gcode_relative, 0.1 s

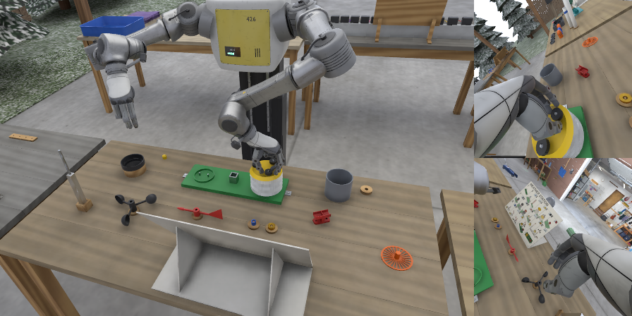R 625 -218 322, -1 0 -100, 86 50 0, 33, tips 15 26 134, 25 75 135, 7 75 135, -11 44 71. L 524 202 120, -1 0 -100, 37 -93 -1, 26, tips 15 -28 133, 28 -74 135, 6 -65 133, -11 -44 65. Base. Camera 1404 446 847, -75 -30 -59, -33 94 -7

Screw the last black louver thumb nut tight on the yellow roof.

T1 G91 G1 X0.0 Y0.0 Z0.0 A0.0 B0.0 C0.0 S32.7
T2 G91 G1 X0.4 Y0.3 Z-0.3 A0.0 B0.0 C0.0 S36.9
T2 M100 (thumb) 0.3 -1.1 0.9
T2 M100 (middle) 0.5 -2.8 0.8
T2 M100 (ring) 0.0 -0.4 1.3
